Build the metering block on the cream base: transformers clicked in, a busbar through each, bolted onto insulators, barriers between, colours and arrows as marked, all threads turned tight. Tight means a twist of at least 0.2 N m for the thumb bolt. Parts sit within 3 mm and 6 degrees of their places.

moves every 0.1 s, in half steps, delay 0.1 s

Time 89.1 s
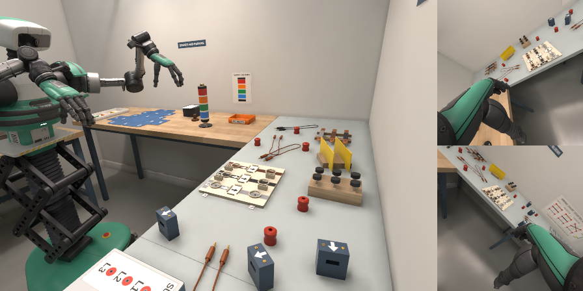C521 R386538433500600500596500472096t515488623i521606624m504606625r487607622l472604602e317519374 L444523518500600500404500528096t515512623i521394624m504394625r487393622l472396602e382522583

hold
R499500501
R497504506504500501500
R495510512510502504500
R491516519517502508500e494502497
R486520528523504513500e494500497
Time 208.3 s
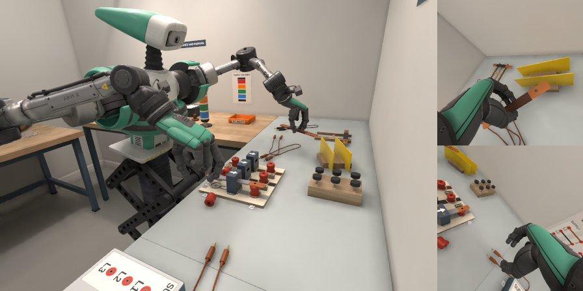C521 R492553360500600500599500487038t515520624i523573626m506574625r490540566l479539560e386522363 L576570475502600499412501452016t515469624i524439625m506438625r490457556l478458551e536502547

L412490424500462503500e507484396
L438506447500474503500e504498423
L466520472500486503500
L487522491
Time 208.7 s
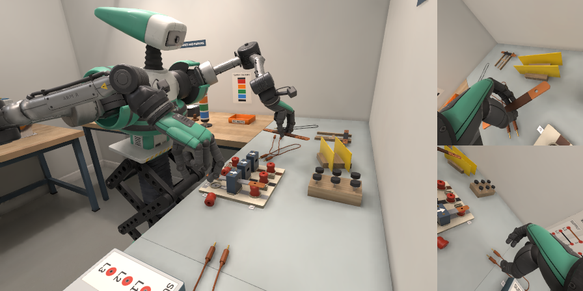C521 R492553360500600500599500487038t515520624i523573626m506574625r490540566l479539560e386522363 L562569462502600500425501434016t515469624i524439625m506438625r490457556l478458551e537498528

hold
hold
hold
hold
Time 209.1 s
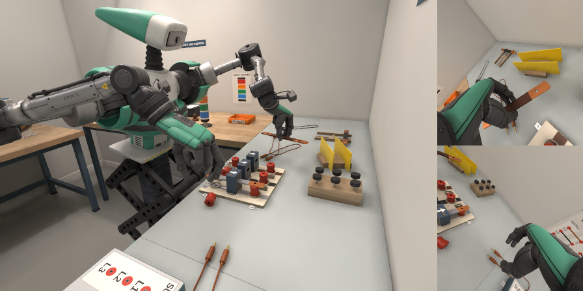C521 R492553360500600500599500487038t515520624i523573626m506574625r490540566l479539560e386522363 L561571462501600500426500433016t515469624i524439625m506438625r490457556l478458551e538500526

hold
B499499501
B496495504
B492489510
B487482516
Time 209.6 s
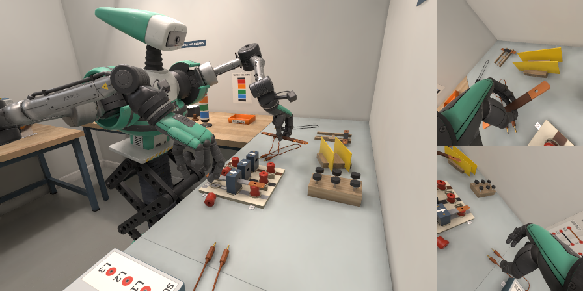C521 R492553360500600500599500487038t515520624i523573626m506574625r490540566l479539560e386522363 L560571462500600500426500433016t515469624i524439625m506438625r490457556l478458551e537500526

B482475521
B478469525
B475465530
B473461533
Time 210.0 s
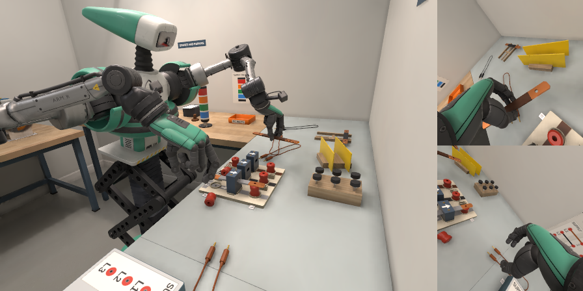C521 R489553359500600500600500492038t515520624i523573626m506574625r490540566l479539560e382522355 L551571464500600500430500429016t515469624i524439625m506438625r490457556l478458551e524500527

B471458536
B470456537
B469456538
B469456538
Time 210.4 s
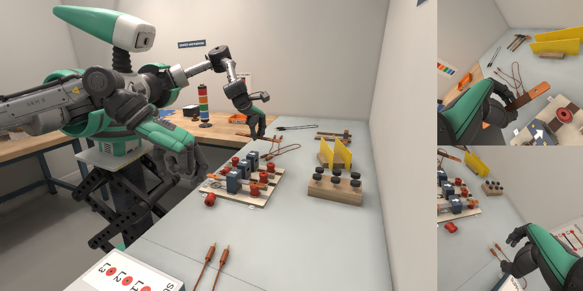C521 R483553356500600500600500502038t515520624i523573626m506574625r490540566l479539560e378522342 L534571467500600500438500422016t515469624i524439625m506438625r490457556l478458551e502500526

B470457537
B472459534
B474463531
B477468528
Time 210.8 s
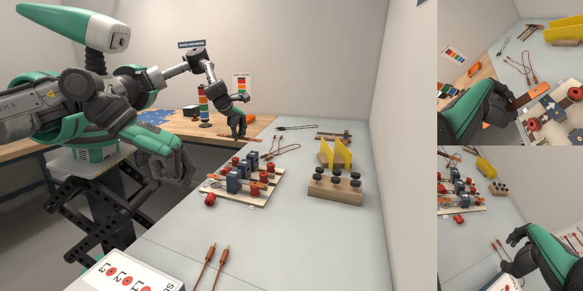C521 R477553352500600500599500513038t515520624i523573626m506574625r490540566l479539560e374522327 L517571467501600500446500416016t515469624i524439625m506438625r490457556l478458551e478500523

B480473524
B484478519
B489484513
B494491508
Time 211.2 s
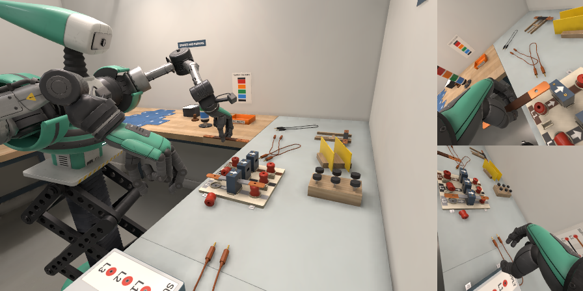C521 R473553349500600500598500520038t515520624i523573626m506574625r490540566l479539560e373522317 L505571467501600500452500412016t515469624i524439625m506438625r490457556l478458551e463500520

hold
hold
L502500504
hold
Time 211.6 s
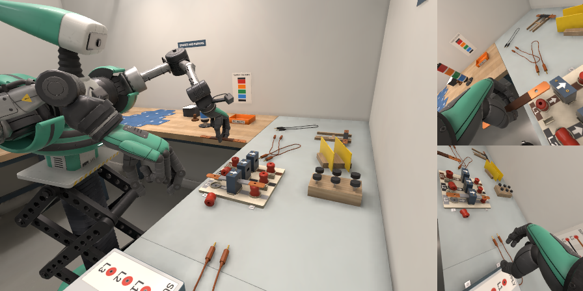C521 R473553348500600500598500521038t515520624i523573626m506574625r490540566l479539560e373522315 L503571467501600500453500412016t515469624i524439625m506438625r490457556l478458551e460500519

hold
L497514497
L500532497
L498548496
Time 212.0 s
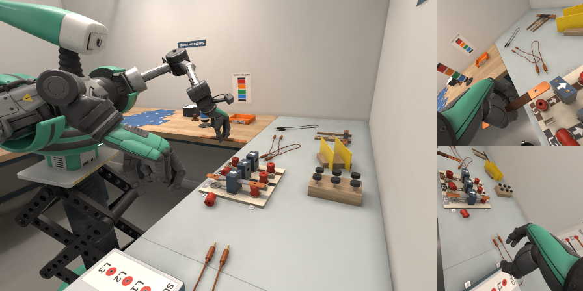C521 R473553348500600500598500521038t515520624i523573626m506574625r490540566l479539560e373522315 L503572467501600500453500412016t515469624i524439625m506438625r490457556l478458551e460500519

L500550494
L498546496
L499534499500500500500
L499518499
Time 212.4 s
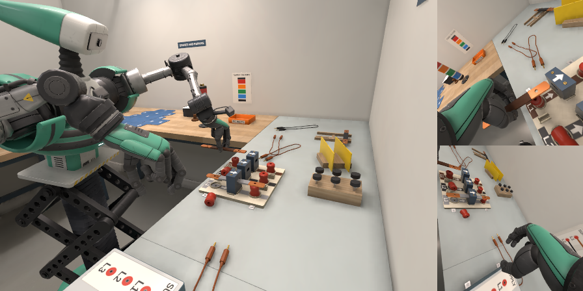C521 R473553348500600500598500521038t515520624i523573626m506574625r490540566l479539560e373522315 L503582466500600500453500412016t515469624i524439625m506438625r490457556l478458551e462505517

hold
hold
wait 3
L499496501
hold
